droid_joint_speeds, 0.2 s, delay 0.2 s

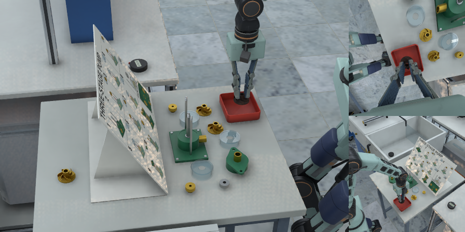R joints 11 12 18 129 -6 40 -92, 380 34 77, -1 0 -100, 97 23 -1, 16. Torso joints 367. Base. Camera 462 1404 1059, 7 -78 -62, -100 -8 0

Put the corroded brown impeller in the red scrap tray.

[-0.03, 0.12, -0.02, 0.03, -0.07, -0.14, 0.07, 0.95, 0.000, 0.000, 0.000, 0.00]
